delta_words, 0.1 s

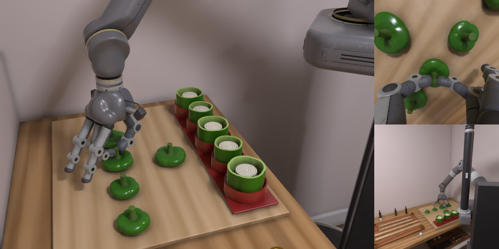R -181 521 764, -3 100 -3, -63 -5 -77, 8, tips 0 -21 158, 30 108 169, 0 11 160, -30 110 169. Base. Camera 569, 0 50 87, 100 1 0

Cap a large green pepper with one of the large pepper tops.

R right 11 up 12 near 4 close 8t500504498i500492505m500494497r500492505 B500500500
